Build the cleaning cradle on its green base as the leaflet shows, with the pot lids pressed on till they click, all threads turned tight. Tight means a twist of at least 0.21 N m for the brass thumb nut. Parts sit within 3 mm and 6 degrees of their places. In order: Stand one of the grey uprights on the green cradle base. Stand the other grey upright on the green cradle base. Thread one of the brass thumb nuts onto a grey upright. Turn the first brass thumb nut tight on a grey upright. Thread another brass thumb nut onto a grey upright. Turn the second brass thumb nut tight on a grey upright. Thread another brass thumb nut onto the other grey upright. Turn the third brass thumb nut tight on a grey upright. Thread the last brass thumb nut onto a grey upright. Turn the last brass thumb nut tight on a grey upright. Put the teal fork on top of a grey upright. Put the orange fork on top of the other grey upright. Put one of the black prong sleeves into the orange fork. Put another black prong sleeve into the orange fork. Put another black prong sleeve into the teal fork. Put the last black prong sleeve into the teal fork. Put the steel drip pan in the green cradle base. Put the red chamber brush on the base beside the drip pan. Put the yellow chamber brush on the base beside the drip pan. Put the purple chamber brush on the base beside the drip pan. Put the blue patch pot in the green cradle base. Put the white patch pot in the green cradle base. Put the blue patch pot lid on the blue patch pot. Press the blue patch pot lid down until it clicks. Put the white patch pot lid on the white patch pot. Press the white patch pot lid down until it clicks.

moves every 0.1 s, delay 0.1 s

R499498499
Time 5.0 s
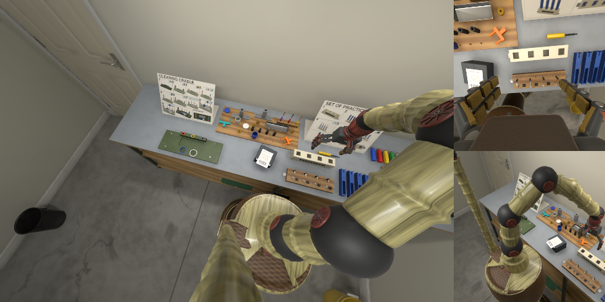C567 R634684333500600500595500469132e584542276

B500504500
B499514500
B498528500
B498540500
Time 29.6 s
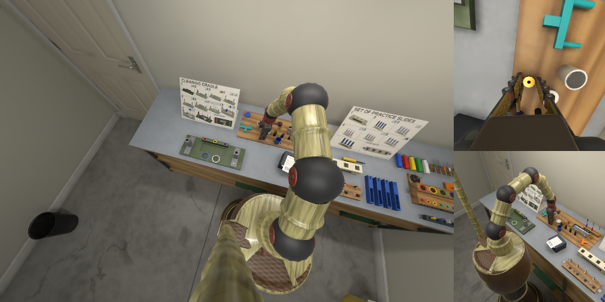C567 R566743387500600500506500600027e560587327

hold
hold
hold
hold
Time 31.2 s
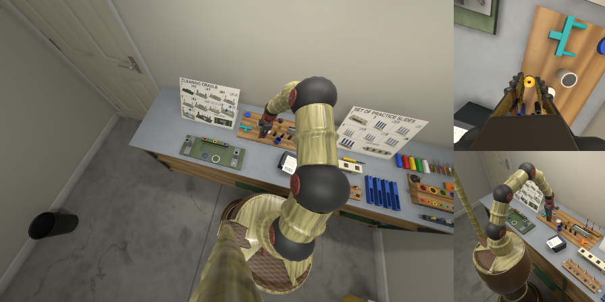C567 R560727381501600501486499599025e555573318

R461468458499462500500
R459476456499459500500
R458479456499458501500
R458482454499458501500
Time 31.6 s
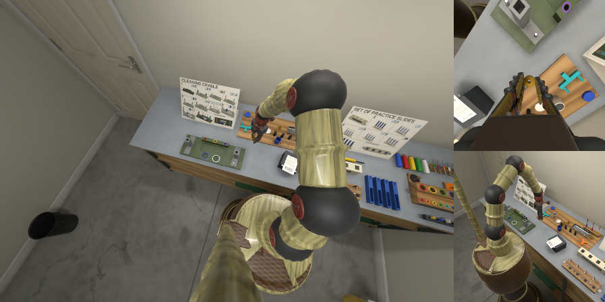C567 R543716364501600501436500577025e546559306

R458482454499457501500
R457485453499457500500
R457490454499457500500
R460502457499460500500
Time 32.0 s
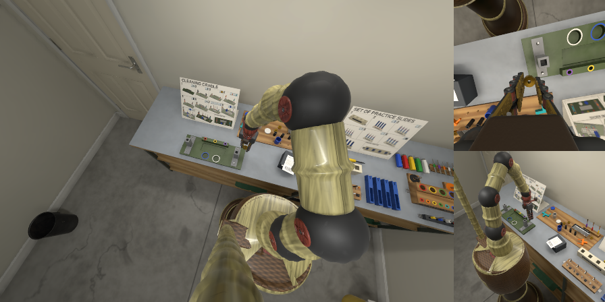C567 R528711349501600501406501535025e540553297

R465515462499465501500
R474531471499473501500
R483542481500482501500
R492541490500491501500
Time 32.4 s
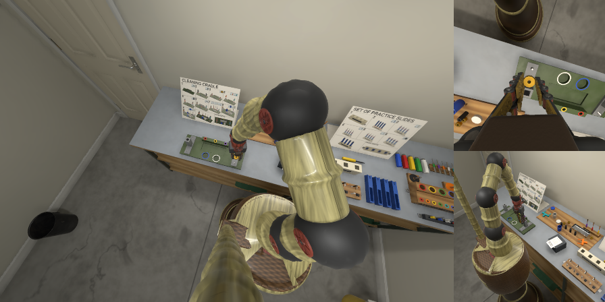C567 R515722335501600501401501488025e529557296

R498532495
R501521498
R501513497
R501506498
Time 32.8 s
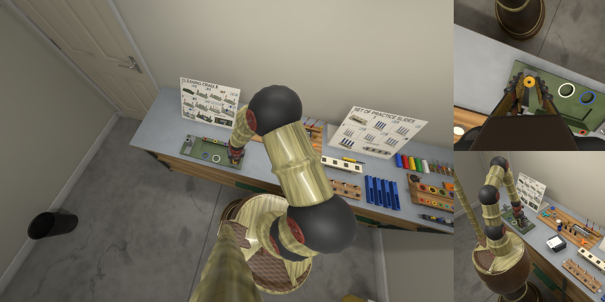C567 R514732334500600501401501486025e526563300

hold
hold
hold
R500498499
R500499499
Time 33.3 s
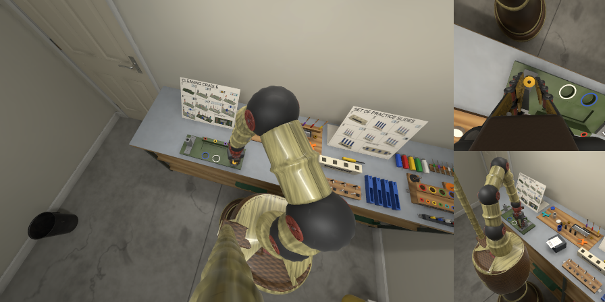C567 R514733334500600501401501486025e526565302

R500503500499500501500
R500507500
R500510500
R501511499
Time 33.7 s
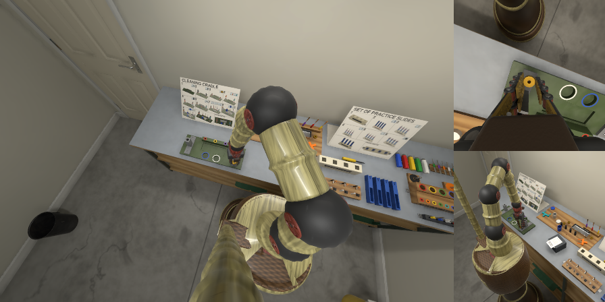C567 R514736334500600500401500486025e526567303

R501506499
hold
hold
R501499499500523500500
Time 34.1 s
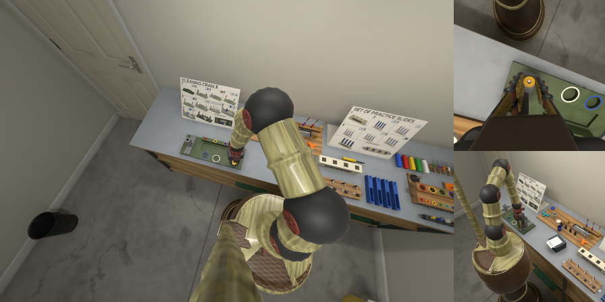C567 R514738334500600500401500486025e525569305

R501499499500546500500
R501499499500558500500
R501499499500558500500
R501499499500558500500
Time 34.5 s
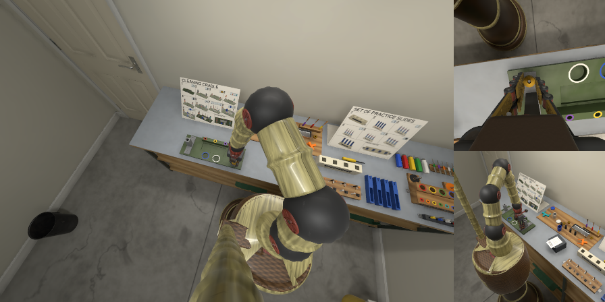C567 R514738334499600500411500545025e525569305

R501499499500559500500
R501499499500559500500
R501499499500558500500
R501499499499558500500
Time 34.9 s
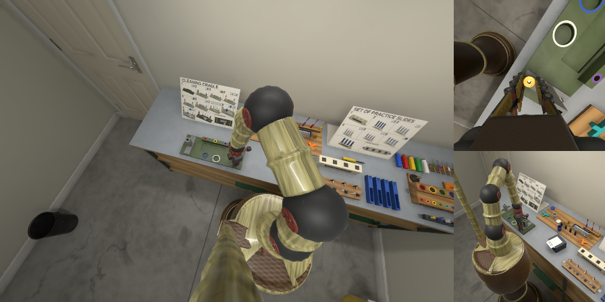C567 R514738334499600500473499596025e525569306

R500499499499559500500
R500499499500559500500
R500499499500558499500
R500499499500558500500
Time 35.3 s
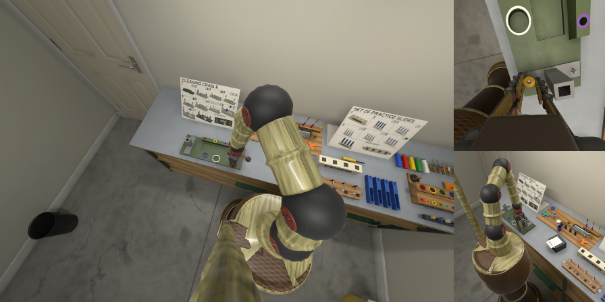C567 R514738334499600500552500585025e524569307

R500499499500558500500
R500499499500559500500
R500499499500559500500
R500499499500558500500
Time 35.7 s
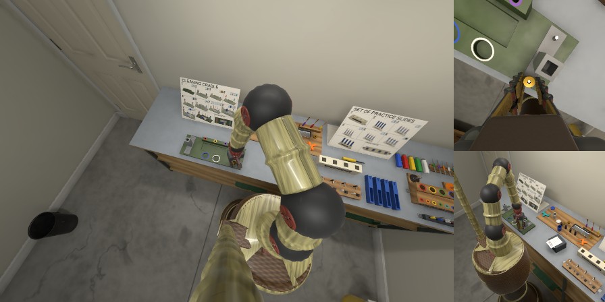C567 R514738334500600500598500519025e524569307

R500499499500558500500
R500499499500558500500
R501499499500555500510
R501499499500536500507
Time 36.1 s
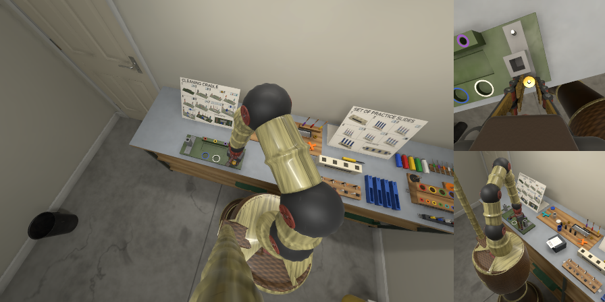C567 R514738334500600500575500434025e524569308

hold
hold
hold
hold
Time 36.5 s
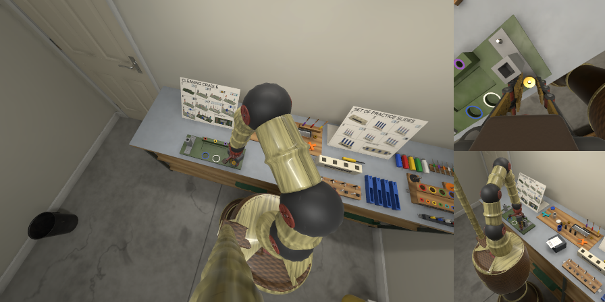C567 R514738334499600500566500425033e524569307

R500498498500496500500
R500498498500477500500
R501498499500456500500
R501498499500444500500
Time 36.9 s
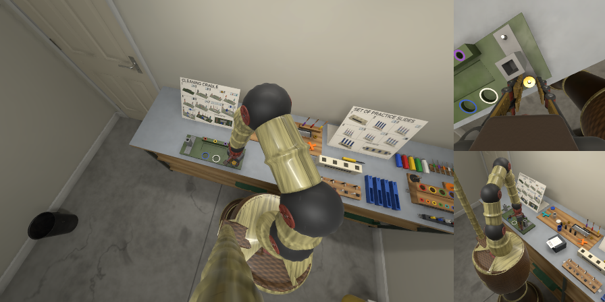C567 R514738334500600500586500449032e524569307

R501498499500442500500
R501499499500442500500
R501499499500442500500
R501498499500442501500
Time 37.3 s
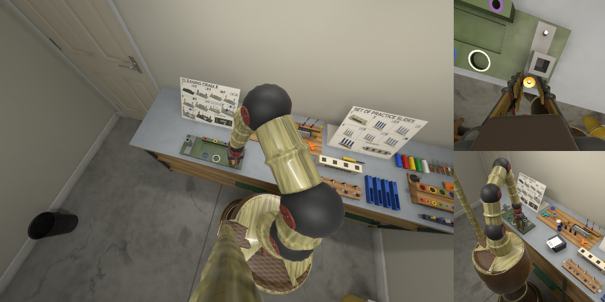C567 R514738334500600500596500528032e524569307

R500498499500441501500
R500498499501441501500
R500499499501441500500
R500498499501442500500
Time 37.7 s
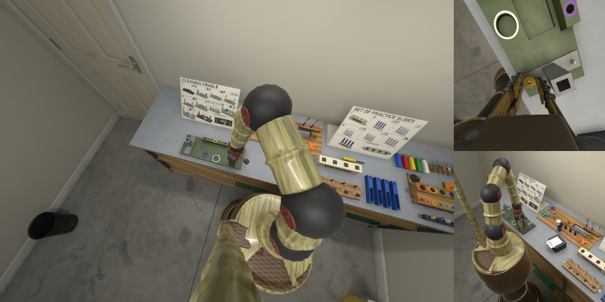C567 R514738334500600500553500585032e524569307

R501498499500442500500
R501498499500442500500
R501499499500441500500
R500499499500441501500
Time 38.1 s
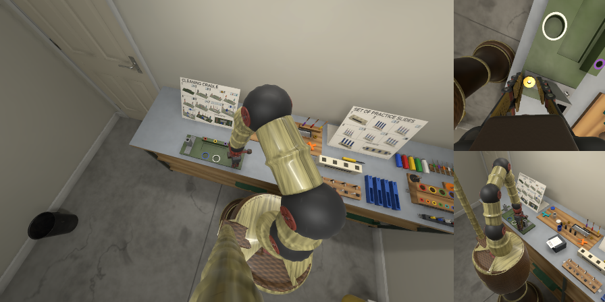C567 R514738334500600500464500593032e524569307

R500499499500442501500
R500498499500442501500
R501498498500441500500
R501498498501441500500
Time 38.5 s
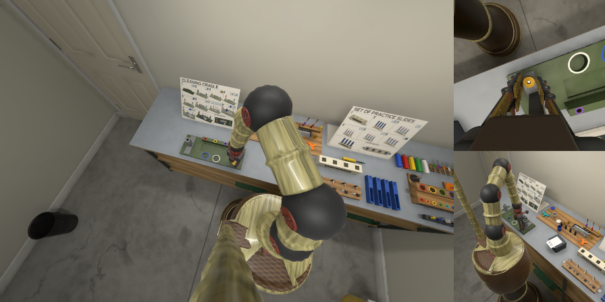C567 R513738334499600499411500546032e524569306

R501498498501445500485
R501498499500465500500
R500499499500486500500
R500499499
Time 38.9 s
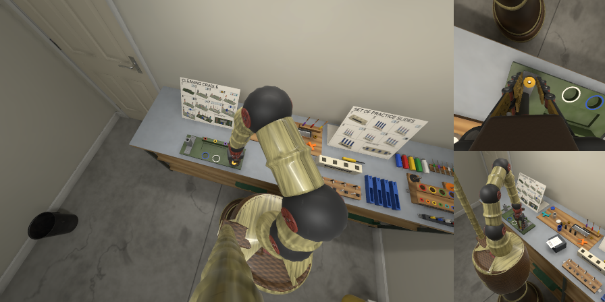C567 R514738334500600500401500486029e524569306

hold
hold
hold
hold
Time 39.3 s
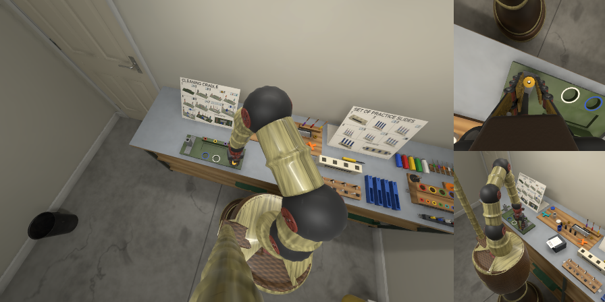C567 R514738334500600500401500485025e524569306

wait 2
R501498499500523500500
R501499499500546500500
R501499499500557500500
R501499499500558500500
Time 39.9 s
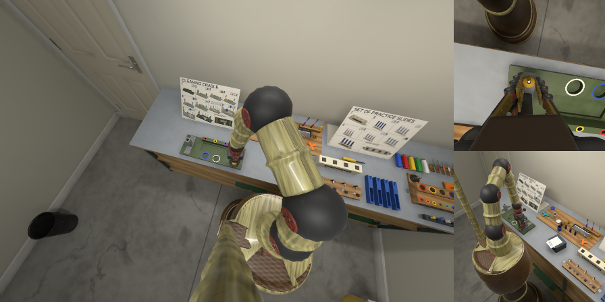C567 R514738334500600500401500516025e525569306

R501499498500559500500
R501499498500559500500
R501499498500558500500
R501499498499558500500
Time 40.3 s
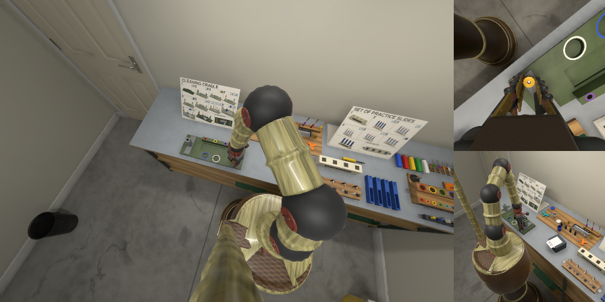C567 R514738334500600500445499583025e524569306

R501499498499559500500
R500499498500559500500
R500499498500559499500
R500498498499559500500
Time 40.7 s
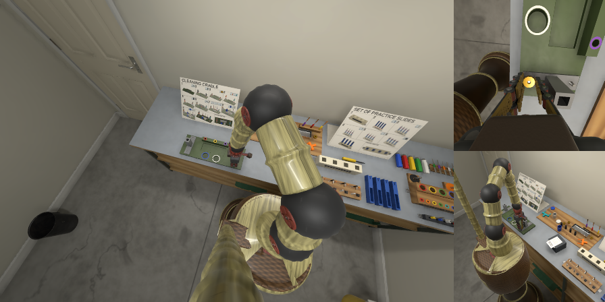C567 R514738334500600501533500594025e524569307

R500498499499559500500
R500498499500558500500
R500498499500558500500
R500498499500559500500
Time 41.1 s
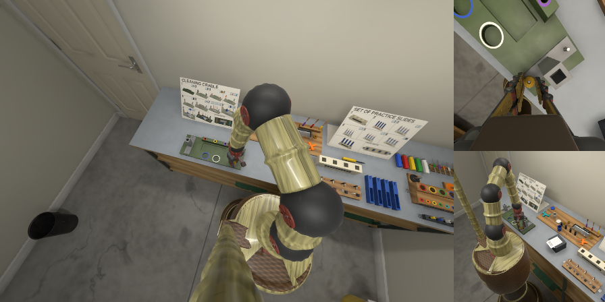C567 R514739334500600500587500549025e524569307

R500499499500559500500
R500499499500558500500
R500499499500558500500
R500499499500555500510
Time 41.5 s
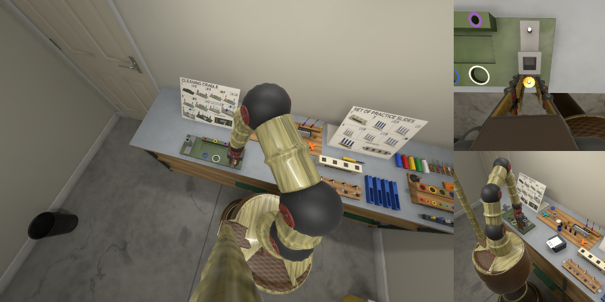C567 R514739334500600500591500459025e524569308

R500498499500536500507
R500498499500515500500
hold
R501498499
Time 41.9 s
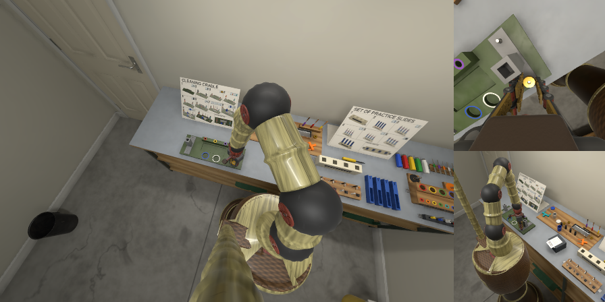C567 R514739334500600500566500425032e524569308

hold
R501499499500496500500
R501499499500477500500
R501498499500456500500
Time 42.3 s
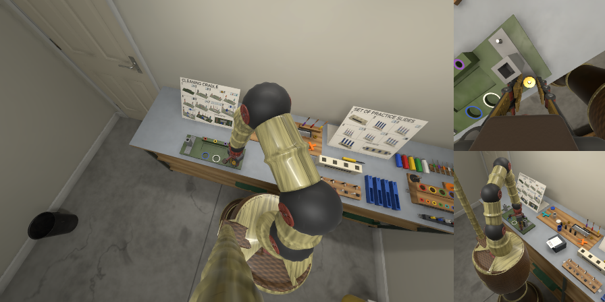C567 R514739334500600500570500428032e524569308

R501498499501444500500
R500498499501442500500
R500499498500441500500
R501498499500441500500
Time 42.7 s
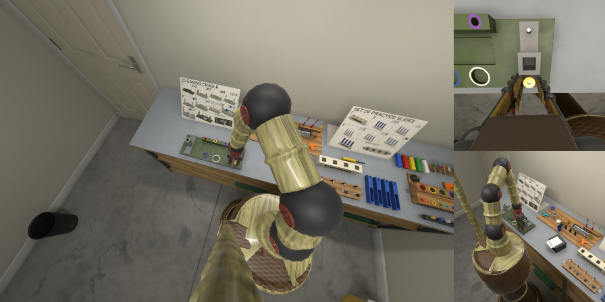C567 R514739334500600500599500487032e524569307

R501499499500442500500
R501498499500442501500
R500499498500441500500
R500498499500441500500
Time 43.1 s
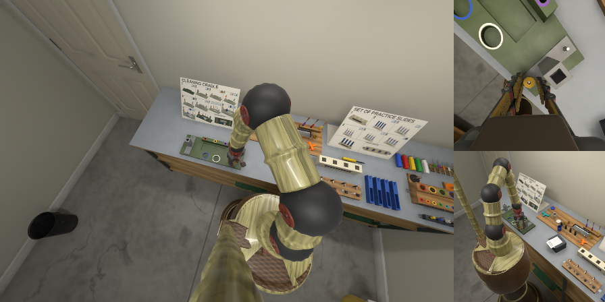C567 R514739334500600500570500572032e524569308

R500498499500442500500
R501498499500442501500
R501499499500441501500
R501499499500441501500
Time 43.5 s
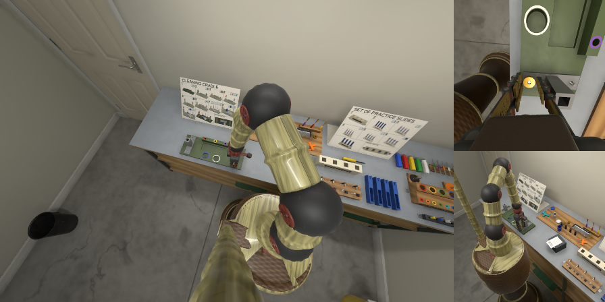C567 R514739334500600500505500600032e524569308

R500498498501442500500
R500498498501442500500
R500498499501441500500
R501498499500441501500
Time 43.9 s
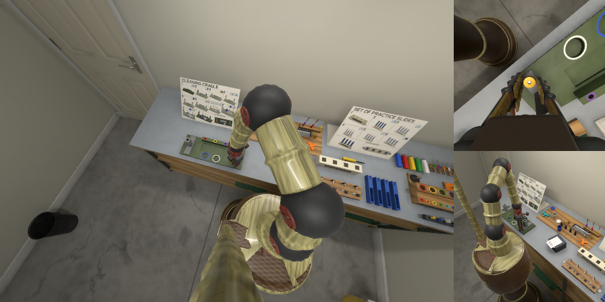C567 R514739334500600500430500571032e524569307

R501498499500442501500
R501498499500446500485
R500499499500464500500
R500499498
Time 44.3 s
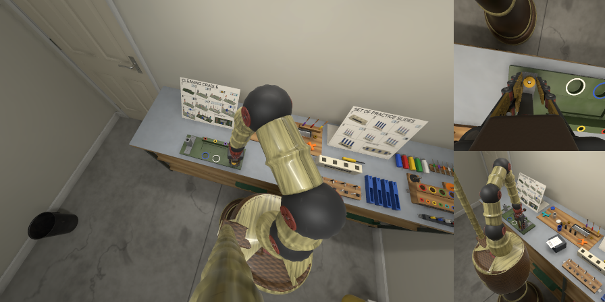C567 R514738334500600500400500491032e524569306

hold
hold
hold
hold
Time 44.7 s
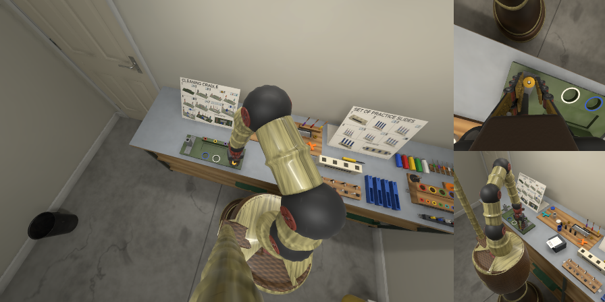C567 R514739334500600499401500486026e524569307

hold
hold
hold
R501498499500522500490
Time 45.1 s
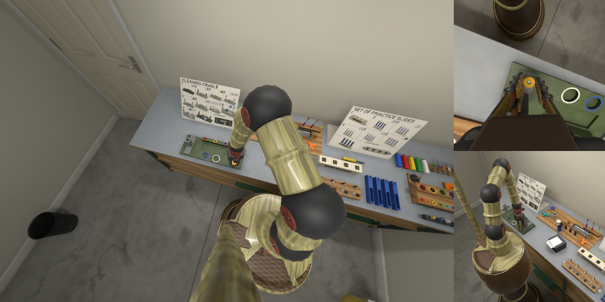C567 R514739334500600499401500486025e524569307

R501498499500545500500
R501498499500558499500
R501498499500559499500
R501498499500558499500
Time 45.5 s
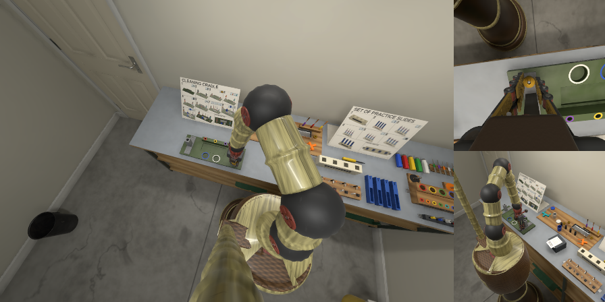C567 R514739334500600500411500545025e524569307

R501498499500558500500
R501498499500559500500
R501498499500559500500e499503500
R501498498500558499500
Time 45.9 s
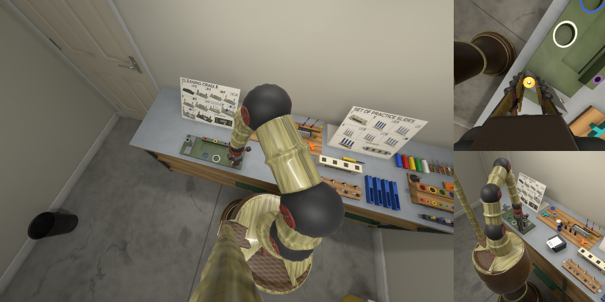C567 R514739334499600500473500596025e524569307

R501498498500558500500
R501498498500559500500
R501498498500559500500
R501498498499559500500
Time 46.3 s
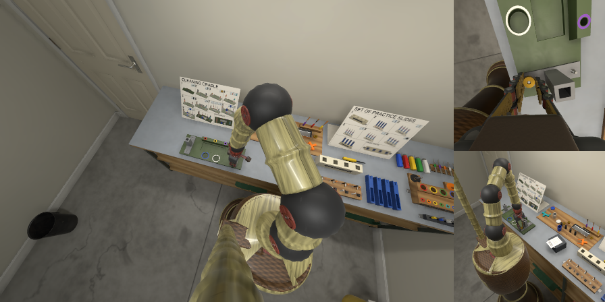C567 R514738334500600501552500585025e524568307

R501498498499559500500
R500498498500558500500
R500498498500558500500
R500498498500559500500
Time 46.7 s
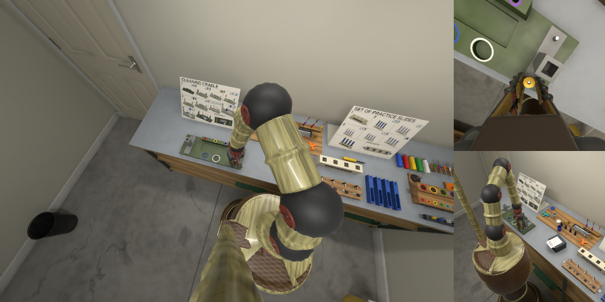C567 R514738334500600500598500520025e524568307

R500498499500559500500
R500498499499559500500
R500498499499555500510
R500498499500535500507
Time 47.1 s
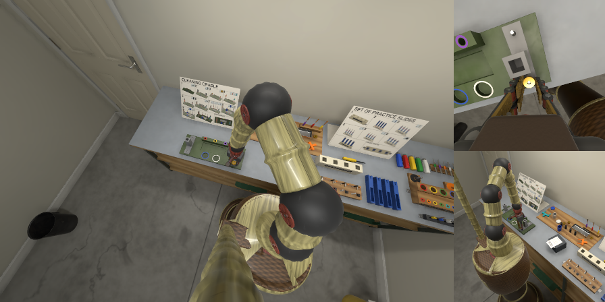C567 R514738334500600500581500441025e524568307

R500498499500514500500
hold
R500498499500500500500
hold
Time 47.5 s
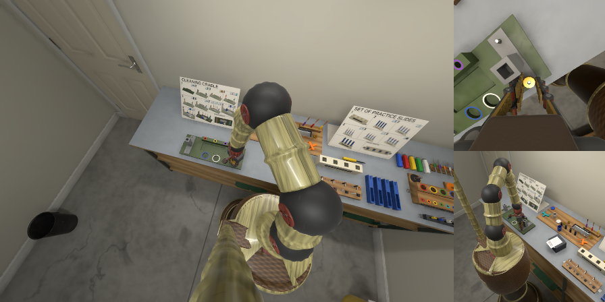C567 R514738334500600500566500425032e524568308

R501498498500496500500
R501498499500477500500
R501499499500456500500
R501499499500444500500
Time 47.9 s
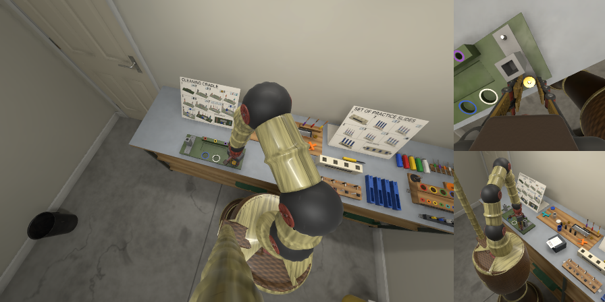C567 R514738334500600500586500448032e524568308

R501499499500441500500
R501498499501441501500
R500498499500442501500
R501498499500442500500
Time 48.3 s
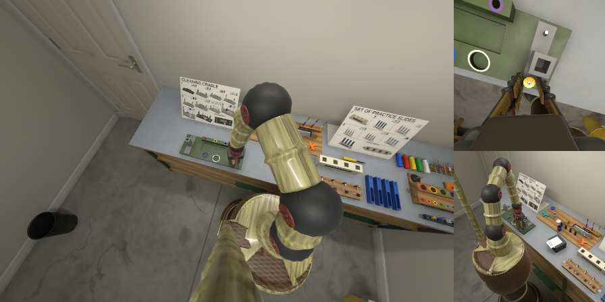C567 R514738334500600500596500528032e524568307

R500498500500441500500
R500498499500441501500
R500498499500442501500
R501499499501442500500
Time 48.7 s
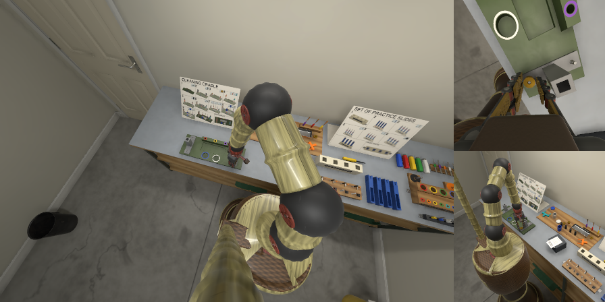C567 R514738334500600499553501585032e524568307

R501499499501441500500
R501498498500441500500
R500498498500442501500
R500498499500442501500
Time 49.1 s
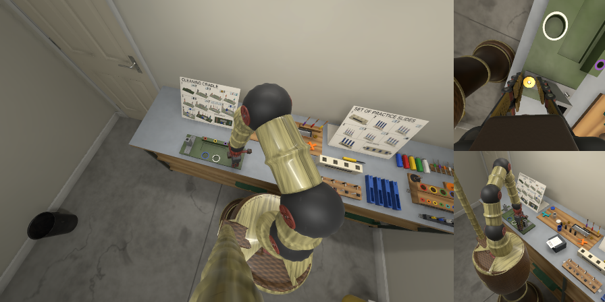C567 R514738334500600500474500596032e524568307

R501499499500442500500
R501498499501441500500
R500498498500441501500
R500498498500442501500
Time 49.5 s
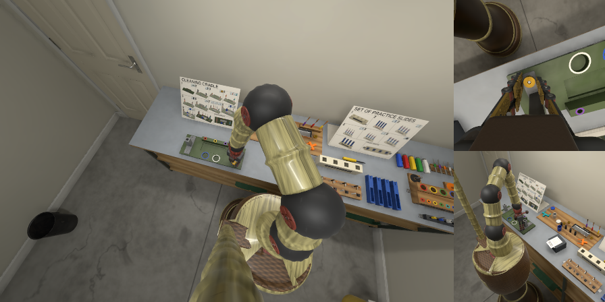C567 R514738334500600500411500546032e524568307

R501499499500446500485
R501499499500464500500
hold
hold
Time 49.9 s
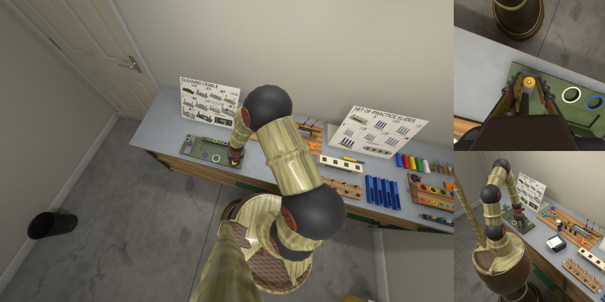C567 R514738334500600499401500486029e524569306

hold
hold
hold
hold
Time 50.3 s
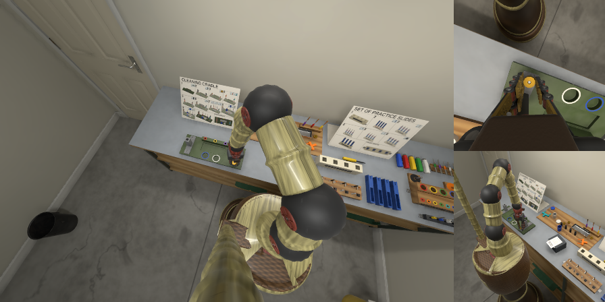C567 R514738334500600499401500486025e524569306

hold
hold
R500498499501523500500
R500498499501545500500
R500498499500557500500
